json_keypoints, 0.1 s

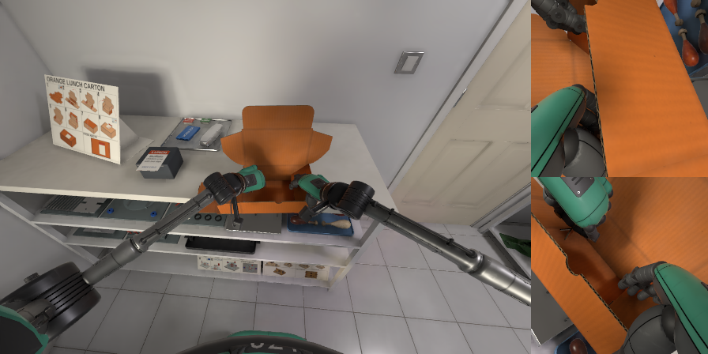R 479 -84 952, 23 11 -97, 85 46 25, 90, tips 15 -6 124, 21 99 125, 4 99 125, -13 100 122, -28 98 105. L 552 86 934, 63 26 -73, -42 91 -3, 0, tips 17 -40 106, 19 -54 108, 6 -46 61, -10 -43 56, -22 -42 51. Base. Head 3 43. Camera 91 5 1427, 71 4 -70, 6 -100 0
{"right": {"points": [450.9, -96.7, 1068.2, 431.9, -109.0, 938.2, 525.6, -58.8, 966.2], "thumb": [14.6, -5.6, 124.0], "index": [21.1, 99.3, 125.3], "middle": [3.9, 99.5, 125.2], "ring": [-12.7, 99.7, 121.8], "little": [-27.6, 98.5, 105.4]}, "left": {"points": [476.2, 54.2, 1021.1, 547.8, 95.0, 933.3, 556.2, 76.8, 934.0], "thumb": [17.4, -39.5, 106.4], "index": [18.9, -53.6, 107.6], "middle": [6.2, -46.1, 61.0], "ring": [-10.3, -42.7, 56.1], "little": [-21.8, -41.9, 50.7]}, "base": [0.0, 0.0, 0.000], "head": [0.058, 0.752]}

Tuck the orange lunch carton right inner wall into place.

{"right": {"points": [449.2, -106.0, 1065.6, 436.2, -126.0, 935.9, 521.0, -62.2, 964.0], "thumb": [14.8, -5.7, 123.9], "index": [20.9, 98.6, 125.0], "middle": [4.1, 99.0, 125.3], "ring": [-13.3, 97.2, 122.4], "little": [-27.5, 99.8, 104.6]}, "left": {"points": [477.8, 54.5, 1010.7, 548.7, 95.6, 922.5, 557.0, 77.4, 923.0], "thumb": [20.5, -57.6, 94.4], "index": [22.9, -38.7, 96.5], "middle": [6.2, -44.5, 63.5], "ring": [-10.4, -43.0, 56.1], "little": [-21.4, -41.9, 50.6]}}
